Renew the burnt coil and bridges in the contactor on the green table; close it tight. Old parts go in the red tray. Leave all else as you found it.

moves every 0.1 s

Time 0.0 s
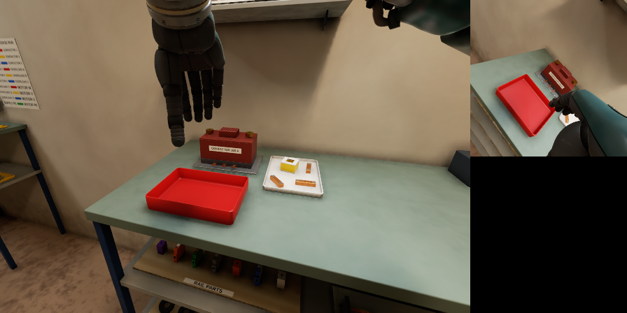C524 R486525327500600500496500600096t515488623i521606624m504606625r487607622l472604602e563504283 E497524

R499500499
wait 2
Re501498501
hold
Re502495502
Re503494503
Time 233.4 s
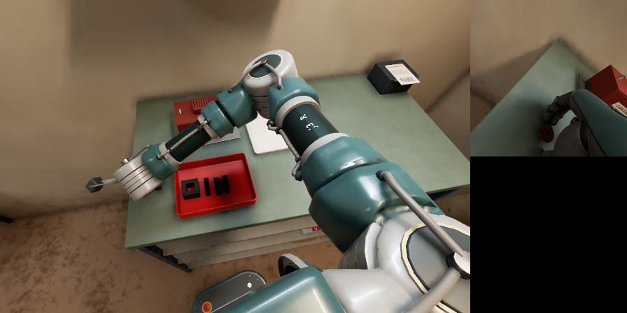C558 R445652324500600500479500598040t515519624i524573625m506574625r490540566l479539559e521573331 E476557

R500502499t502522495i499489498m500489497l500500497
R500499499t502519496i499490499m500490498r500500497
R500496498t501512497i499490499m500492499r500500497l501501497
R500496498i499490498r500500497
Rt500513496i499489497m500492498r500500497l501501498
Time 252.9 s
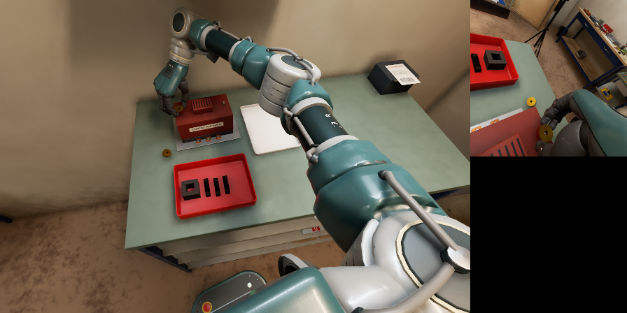C558 R461626370501600501433501425023t515528624i523565625m507566625r490540566l479539559e528574331 E476557

R500499498500540500500t501510497l501500497
R501498497500549501500t501511497i500496499m500496499r500500497e556508499
R500499497500549501500i500494499r500500497l500500498
R499499497500548500500t503508498l500500498
R499499498500545500500m500496499r500500497l500500498
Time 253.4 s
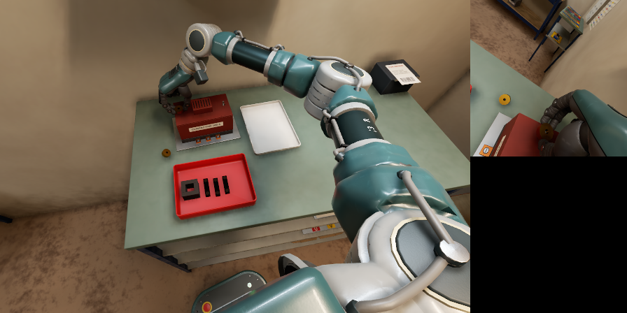C558 R461626370501600500401501488019t513531623i524566625m506565624r490540561l479539556e553576330 E476557

R499499498500542501500t504508498l500501498
R499500498500541500500r500501497l500501498e510499498
R499500498500542500500
R499500498501543500500t504509498r500501498l500501498
R499500498501546499500
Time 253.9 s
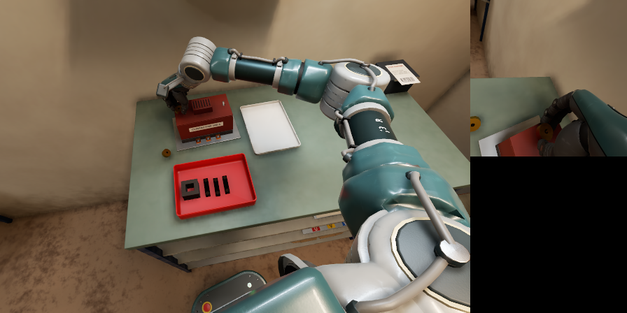C558 R461626370500600500426500567019t514531624i524565625m506564624r491541558l479541553e558576329 E476557

R499500498500552499500
R499500499500556499500i498494498r499501499l500501499
R499500499500559499500e453507503
R499500499500560499500
R500500500501561498500
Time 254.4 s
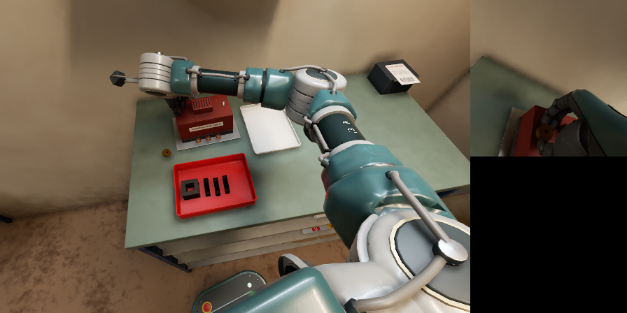C558 R461626370499600499507501600019t514530624i523565625m506564624r490542556l478542551e539580330 E476557

R500500499501550498500
R500500499500527498500t505510497r500501499
R501500499500508499500
hold
hold
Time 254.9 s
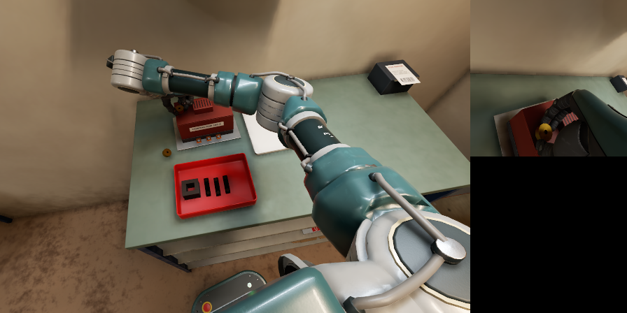C558 R462626370500600500559500581019t516530624i523565625m506563624r490543556l478542551e527582329 E476557

Rt501506499i500497500m500499500
R500500500500496499500t499501500i500499500m500501500
R500500500500476499500t499499500i500501500e522495504
R500500500500454500500t500499500i500502500m500502500
R500499499500443500500t500498500i500503500m500503500e552492504
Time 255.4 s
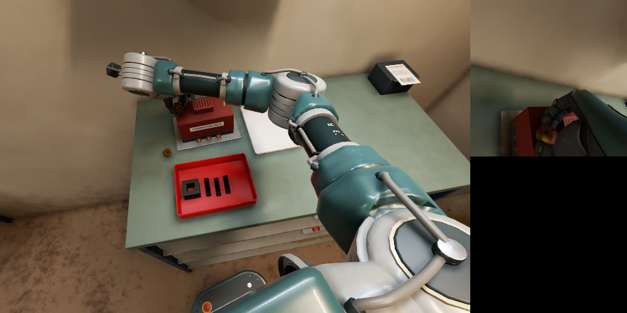C558 R462626371500600500529500596023t516527624i523566625m506564624r490543556l478542551e536581330 E476557

R500499498500441500500t500498500i500503500m500503500
R499499498500441500500t499494500i500506500m500507501r500499502l500499501e547491498
R499499498500443501500m500507501r500498506l501498505
R499498499500449501500r500499504l500498503e529486498
R499498499500455501500r500498504l501498505
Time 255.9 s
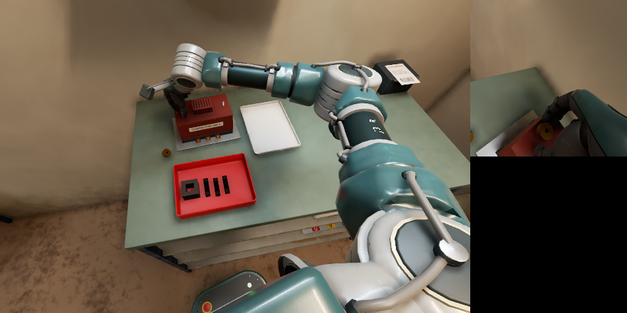C558 R461626370501600500433501574036t515521624i523572625m506572625r490541560l478540554e556576329 E476557

R498498499500458501500r500499505l500500503
R498498499500458501500l500500503
R499498500500459501500r500501503l500500502
R499499499500458501500r500500502
R499500498500456501500l501500501
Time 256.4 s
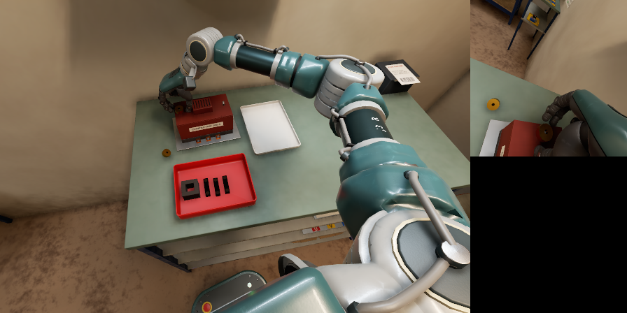C558 R461626370501600500400501507038t515520624i523573625m506573625r490540565l478539558e554575330 E476557

R499499497500453501500r500500501l501500501
R499499498501450500500e451496505
R498499498501448500500
R499499497500456500500
R499498497500476500500
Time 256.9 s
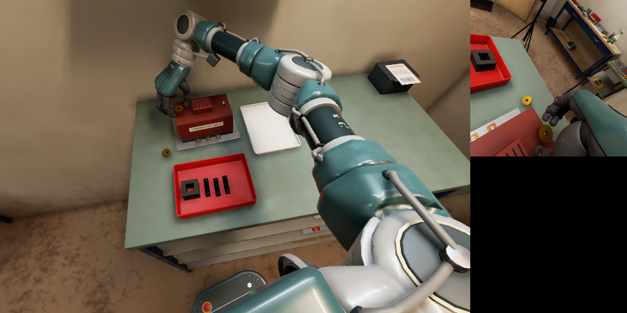C558 R461626370500600500425500433038t515520624i523573625m506573625r490540566l479539559e530574331 E476557

hold
hold
hold
hold
R499500498t500502500i500498500m500498500
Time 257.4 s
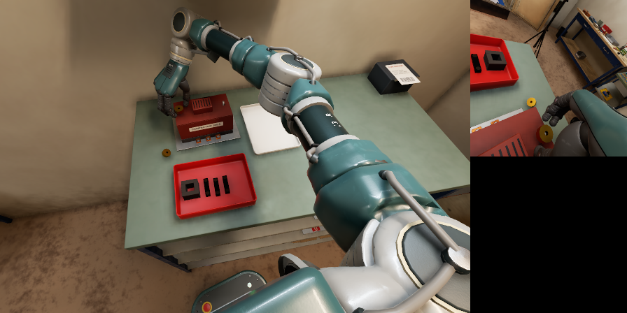C558 R461626370500600500434500425038t515520624i523573625m506573625r490540566l479539559e528573331 E476557

Rt500508500i500493500m500493500
R501500499t500512500i500489500m500488500
Rt500503500i500497500m500498500
R500500498t500505499i500498499m500498499r500500499
R500500498500503500500t501509497i500497498m500497498r500500497l500500497
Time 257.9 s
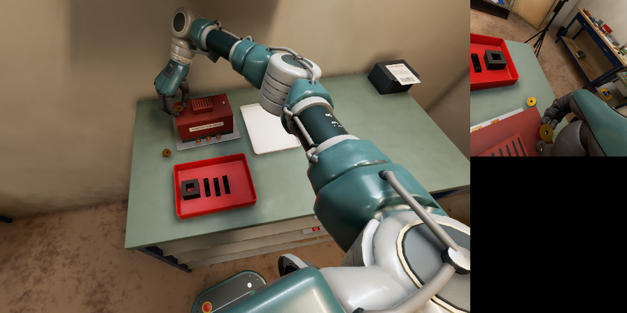C558 R461626370500600500434500425023t515528625i523566625m506566625r490540566l479539559e528573331 E476557

R500500498500521500500t501512497i500494499m500494498
R500499498500540500500r500500497e550508501
R501499498500549500500r500500497l501501498
R500499498500549500500i499495499r500500497l501501498
R499500498500547500500t503509498r500500497l501501498
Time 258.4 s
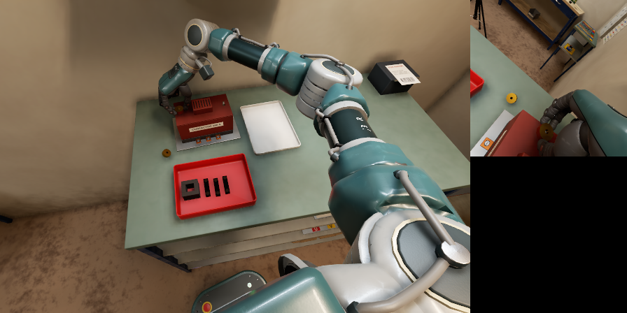C558 R461626370501600500402501480019t514530624i524565625m506564625r490540561l479540555e549576330 E476557

R499500499500545500500r500500497l500500498e529492497
R499500499501542500500
R499500499501541500500r500501497l500500498e511497498
R499500499500541500500
R499500499500542500500
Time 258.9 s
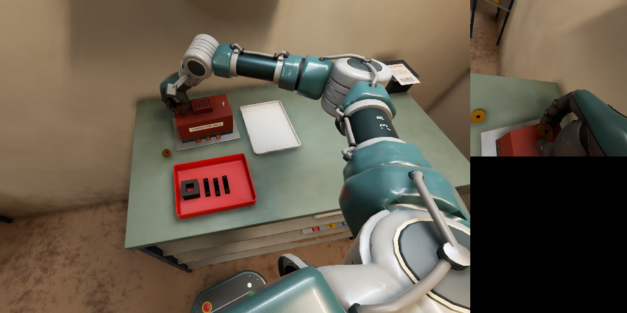C558 R461626370501600500416501554019t515530624i524564625m506564624r490541558l479541552e558574330 E476557

R499500499500545500500r499501499l500501499
R499500499500550500500
R499500500500555500500
R499500500500559499500m500497499r500501499e455507503
R500500500500560499500
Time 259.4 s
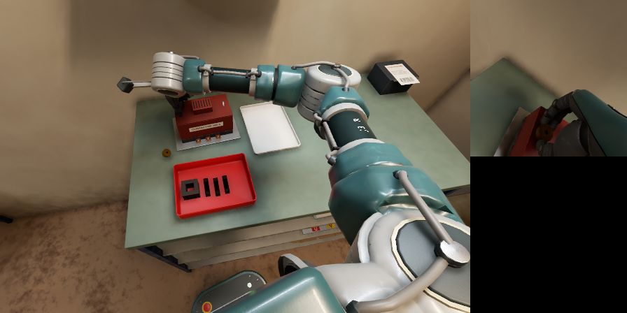C558 R461626370499600500493500600019t515529624i524564625m506563624r490542557l478542551e544578331 E476557

R500500500500560499500
R500500500500552499500
R500500500500530498500e471501496
hold
hold
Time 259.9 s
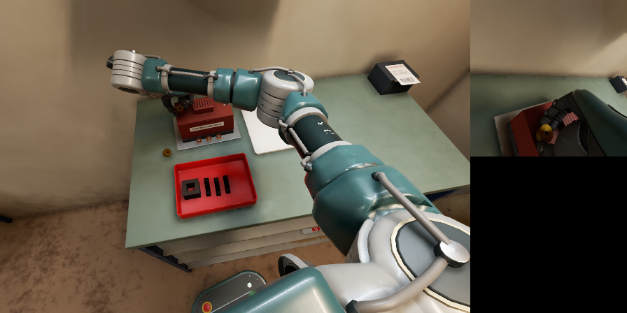C558 R461626371500600501559499581019t514529624i524563625m507563624r490542556l478542551e527580330 E476557

Rt505511497i499497499m500498500r500501500
Rt503507498i499498499m500499500
Rt500501500i500499500m500500499r500500499
R500500500500491500500t499500500i500501500m500501500r500499500
R500500500500469500500t499499500i500502500m500502500
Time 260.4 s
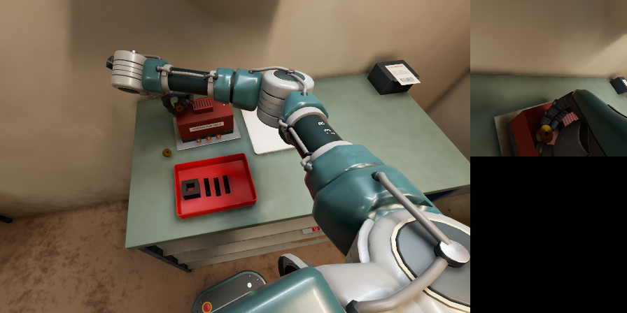C558 R461626371500600501558499582021t514527624i523563625m507563624r490543556l478542551e528580330 E476557

R501500499499450500500t500499500i500503500m500503500e547494505
R501500498499441500500t500498500i500503500m500503500
R500499498500440500500t500494499i500508500m500508500r500499502l500499501e551490500
R500500498500441500500t501494499m500507501r500499504l500499503
R499499498500444500500t501496500l500499503e535488497
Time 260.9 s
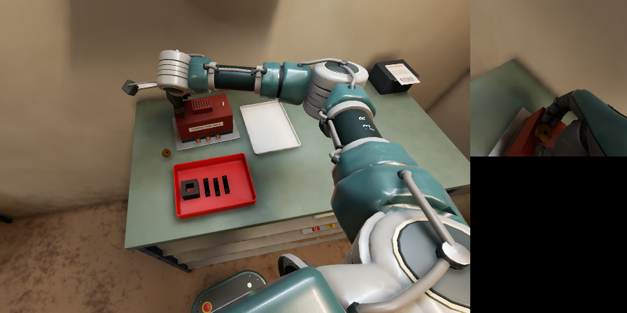C558 R461626371501600500460500591035t514521624i523571625m507571624r490541558l478541552e552576330 E476557

R499499498500450501500r500499506l501498506
R499498499500456501500t501501500m500501500l500500503e514490499
R499498499500459501500r500500504l500500503
R499498500500460501500r500500502l500500502
R499499499500460501500r500500502l501499502
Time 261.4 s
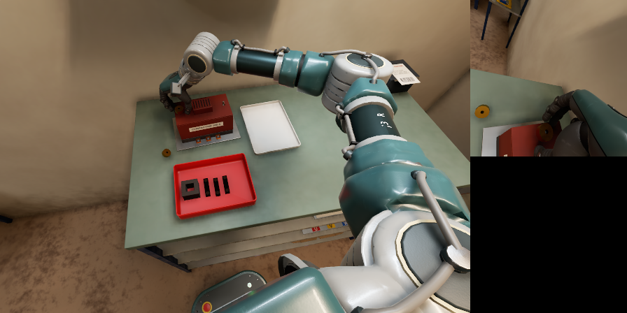C558 R461626370501600501406501533037t515520624i523573625m507573625r490540564l478540558e558572330 E476557

R499499498500459501500
R499499498500456501500
R499499498500453500500l500500501
R499500498500450500500
R499500498500447500500
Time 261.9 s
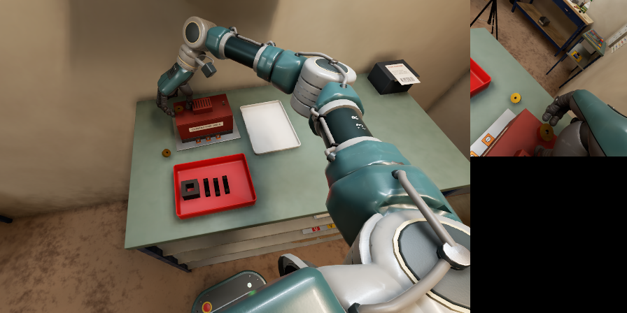C558 R461626370501600500412501453037t515521624i523573625m507573625r490540566l479539560e541575331 E476557

R499499497500459500500
R499497497501481500500
hold
R503499499
R500500499500500500500
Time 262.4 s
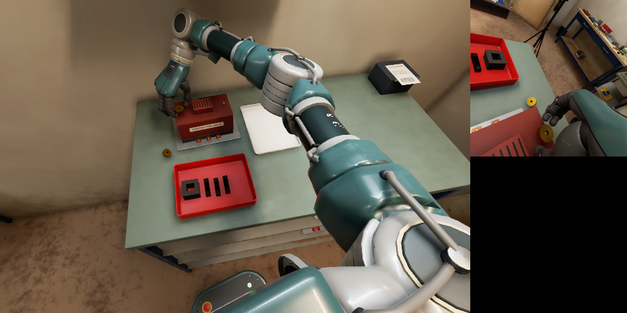C558 R461626370500600500434500425037t515521624i523573625m507573625r490540566l479539560e528573331 E476557

hold
Rt500502500i500498500m500497500
R500499498500500499500t500508500i500493500m500492500
Rt500511500i500490500m500489500
R500499498t500510500i500490500m500490500
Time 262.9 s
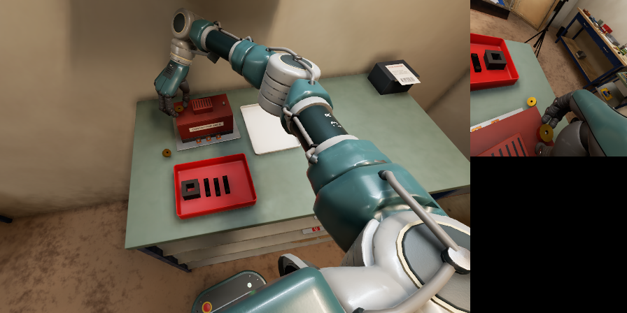C558 R461626370500600500434500425029t515525624i523569625m507568625r490540566l479539560e527573331 E476557

R499499498t500502500i500501500m500499500l500500499
Rt500505498i500501499m499499498r500501498l500500498
R499499498500504500500t501509497i499499499m499498498r500500497l501500497
R499499498500523500500
R500499498500542500500t500510498i500496500m500496500r500500497l501501497e553509501
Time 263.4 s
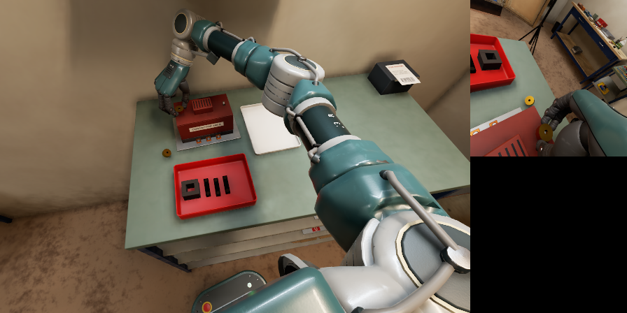C558 R461626370501600500430501429021t516528624i523565624m506564624r490540564l479539558e533575331 E476557

R501499498500549500500r500500497
R500499498500548500500i500495499m500496499l500500498
R499500498500547500500t502509498i499494499m500493498r500500497l500500498
R499500499500544500500t503510498l500500498e529491497
R499499499500542500500r500501497l500501498e519492498
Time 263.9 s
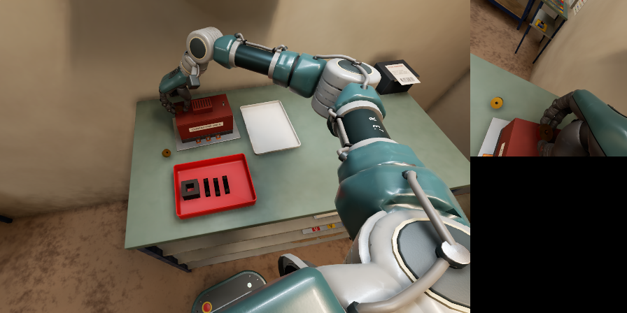C558 R461626370501600500400501507019t514530624i524564625m506564625r491540560l479540554e555574330 E476557

R500500499500541500500
R500500499500542500500
R499500499500542500500t503511497m500495498r499501498l500501498
R499500499500545499500
R499500499500551499500
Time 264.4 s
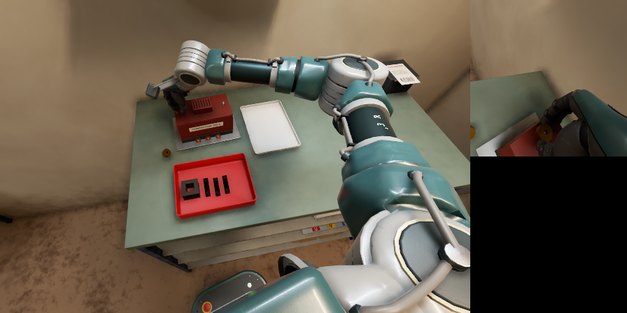C558 R461626370500600500432501573019t515529624i524564625m506563625r490541557l478541552e556574330 E476557

R499500499500556499500i499495498r500502499
R499500499500559499500
R499500500500560499500
R499500500500560499500e444506497
R500500499500549499500
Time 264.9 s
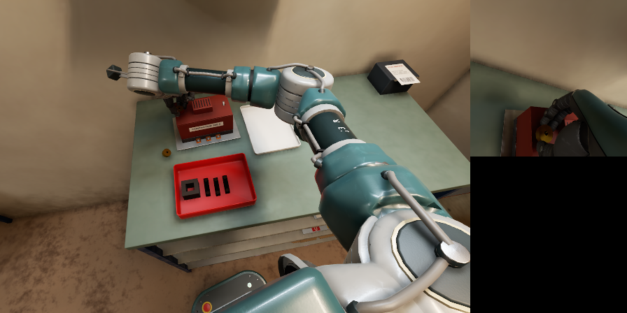C558 R461626371499600499538501593019t514528624i524563625m506562625r490543556l478541551e533579331 E476557

R500499499500526499500
R500499499500508499500
hold
hold
Rt502507498i499498499m500498499
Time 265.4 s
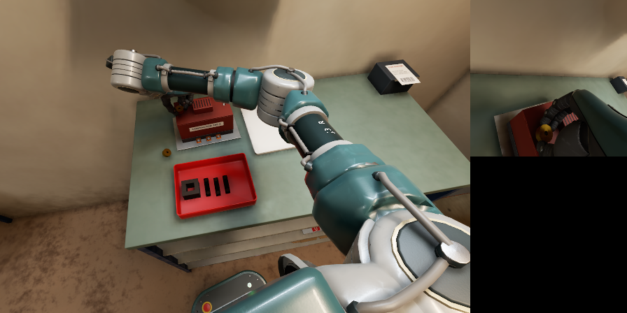C558 R461626370500600500558500581019t514528624i524563625m506563625r490543556l478541551e527579330 E476557

R499499500500496500500t500501500i500499500m500499500
R499500500500476500500t500499500i500501500m500501500
R500500500499454500500t500499500i500502500m500502500
R501500499499443500500t500498500i500503500m500502500e552491504
R501500498500441500500t499498500i500503500m500503500
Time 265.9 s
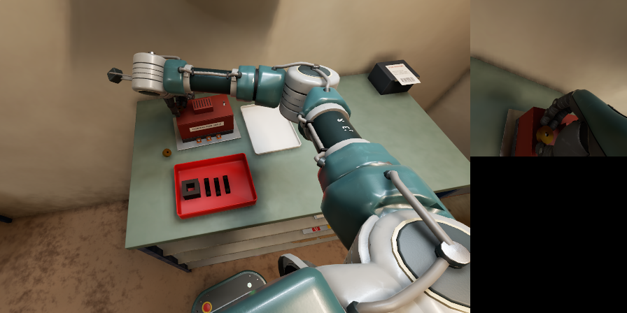C558 R461626371501600500507500600024t514525625i524565625m506565625r490543556l478541551e541577331 E476557

R500499498500441500500t500494500i500507501m500508500r500499502l500499502
R499500497499442500500t501495500r500498506l500498505e537490497
R499499498500448501500i500506501m500506500r500498504e527486498
R500499499500455502500t501499500i500503500r500497504
R500499500500458502500r500498504l501499503
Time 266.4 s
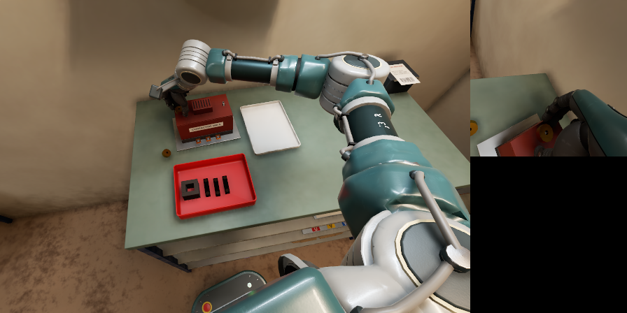C558 R461626370501600500422501562038t515520624i524573626m506573625r490541561l478539555e558572330 E476557

R499499500499459501500
R499499499500460501500l501499502
R499499498500460501500r500500502l500500502
R500499499500457501500
R499499499500454500500r500501501
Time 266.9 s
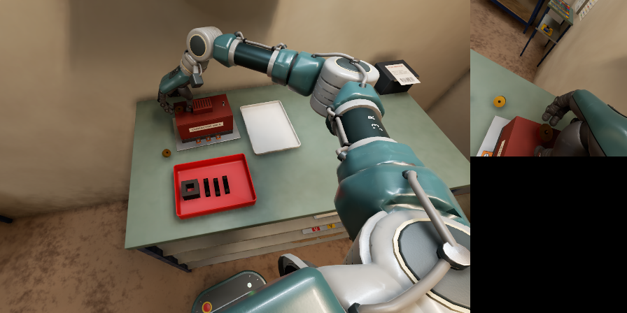C558 R461626370501600500400501492038t515520625i524573625m506573625r490539565l478538559e552575330 E476557

R498500498500451500500r500501501
R498500497501448501500
R499499497500454501500
R500498497500474500500
hold
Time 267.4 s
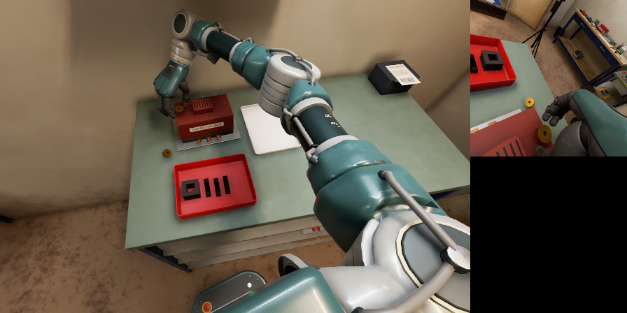C558 R461626370500600499434499425038t515520625i524573625m506573625r490540566l478539559e528574331 E476557

R503499499501499499500
hold
hold
Rt500505500i500496500m500496500
R500500499501500500500t500511500i500490500m500490500
